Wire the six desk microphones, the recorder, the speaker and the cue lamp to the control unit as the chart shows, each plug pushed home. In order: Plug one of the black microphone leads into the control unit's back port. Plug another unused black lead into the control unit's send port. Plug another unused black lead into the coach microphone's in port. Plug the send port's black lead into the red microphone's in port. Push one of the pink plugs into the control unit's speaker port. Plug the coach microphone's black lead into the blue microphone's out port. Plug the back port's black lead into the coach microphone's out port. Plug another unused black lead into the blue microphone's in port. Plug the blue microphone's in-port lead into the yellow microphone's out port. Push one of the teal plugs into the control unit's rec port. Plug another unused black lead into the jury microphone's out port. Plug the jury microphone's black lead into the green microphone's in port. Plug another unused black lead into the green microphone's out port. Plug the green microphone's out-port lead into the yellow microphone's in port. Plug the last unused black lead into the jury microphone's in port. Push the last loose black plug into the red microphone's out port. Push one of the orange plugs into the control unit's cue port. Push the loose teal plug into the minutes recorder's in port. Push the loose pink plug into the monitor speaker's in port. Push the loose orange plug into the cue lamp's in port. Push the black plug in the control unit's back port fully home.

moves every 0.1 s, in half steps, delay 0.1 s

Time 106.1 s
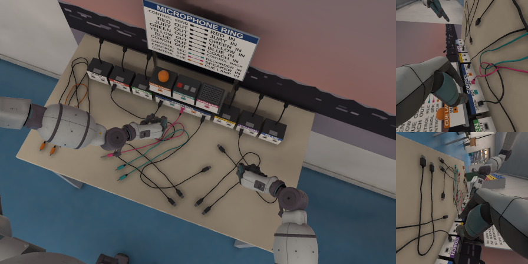C570 R570832335493570571401490501011t521536653i523581655m508554593e588794190 L474836385517559579401508515012t521465654i523419655m508446592e345739351

R474528546497462503500 L398464484495488504500m500500501e397482453
R475528548497462503500 L395470492495488504500e395488445
R475528548497462503500 L391476500494488502500e399484441
R474530546496462501500 L390480502494490502500e399492433
R475530548496462501500 L389478505495490504500
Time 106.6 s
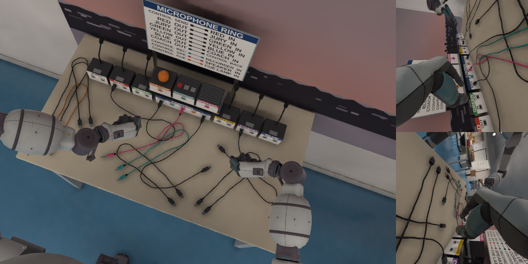C570 R562839347466569564407486466011t521536653i523581655m508554593e583801217 L447829382508563577400506506012t521465654i523419655m508446593e319734336

R474532546496462501500 L388478503495488504500
R474532546496462501500 L391476504496488501500e409492416
R478536540496468500500 L391478504496490501500e414496410
R481544535496474500500 L389480505495490504500e419492408
R486550524496482500500 L390478502494488502500e427496405
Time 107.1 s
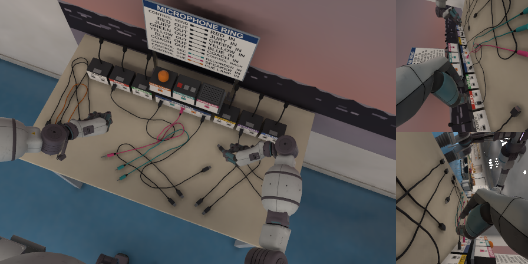C570 R555848357446569549422482439011t521536653i523581655m508554593e575800245 L417823383499566575400503496012t521465654i523419655m508446593e295732314

R491552516497488499500 L390478502494488502500
R495548508497492497500 L390480502494488502500
R496532508 L393476503496490501500
R498518505499498498500 L396478502496490501500
R500512500 L403482502495490504500
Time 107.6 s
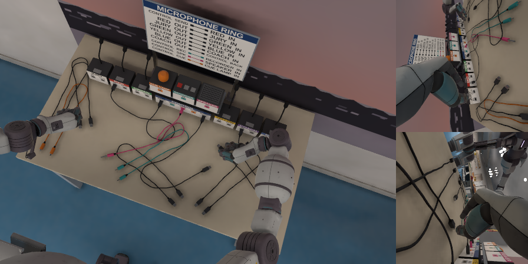C570 R553858360443569544427481434011t521536653i523581655m508554593e569800255 L389818383492569572401502487012t521465654i523419655m508446593e280732288

L427486504497492503500
R503500501 L452492503498494501500
L477496502498496501500
hold
hold
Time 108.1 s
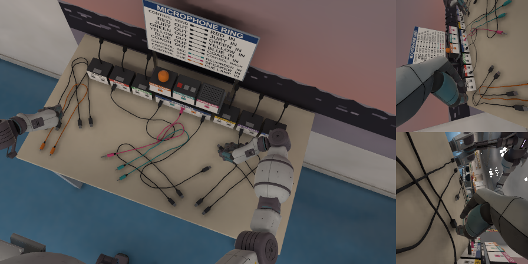C570 R554858360443569544427482434011t521536653i523581655m508554593e569800255 L378815383488571570402500482012t521465654i523419655m508446593e276733278

hold
hold
R498502501500502500500
R497506503500504500500
R497510503500504500500
R499510503
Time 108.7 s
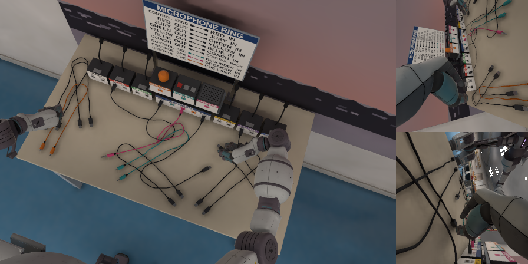C570 R553859360444569545426482435011t521536653i523581655m508554593e569801255 L378816383487571570402500482012t521465654i523419655m508446593e276733278

R500512500500502500500
R500512500
R500512500
R500510500
R500508500
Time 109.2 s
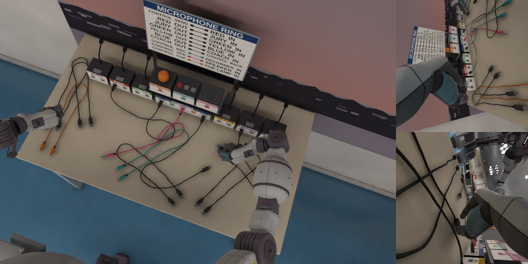C570 R553862361444569545425482436011t521536653i523581655m508554593e568802255 L378815383487571570402500482012t521465654i523419655m508446593e276733278

R498508501
R498506501
R500506500
R500500500
Rt502499500
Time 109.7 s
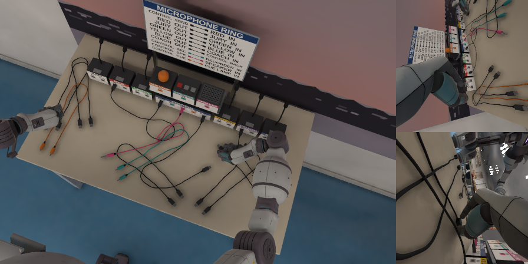C570 R553863360444569546425482436011t519536653i523581655m508554593e568802256 L378815383487571570402500482012t521465654i523419655m508446593e276733278

hold
hold
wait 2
R502508499t502500500
R502512499
R500512500
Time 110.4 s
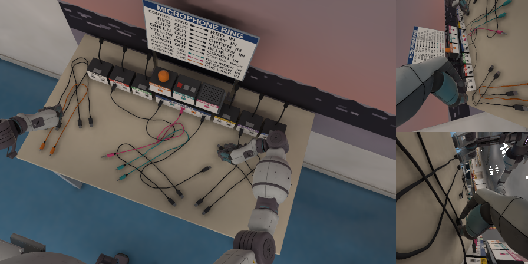C570 R553863361444569546425482436010t519537653i523581655m508554593e567802256 L378815383487571570402500482012t521465654i523419655m508446593e276733278

Rt504498501
hold
Rt506497501
Rt505500501i500498500
Rt503503501i500495500
Rt503504501i500494500
Rt503505500i500494500
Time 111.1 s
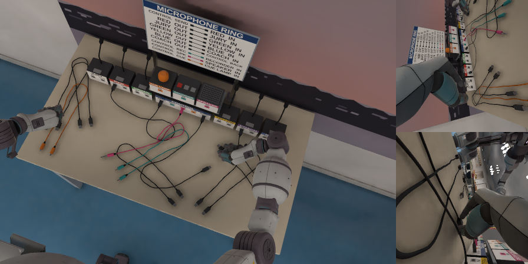C570 R554864360445569546425483436007t518539653i523577655m508554593e568802256 L378816383487571570402500482012t521465654i523419655m508446593e276733278

Rt504506500i501494500
Rt504506500i500498500
Rt505507499i501493498m500500499
Rt505513496i502487495m500500496
Rt506518494i503482493
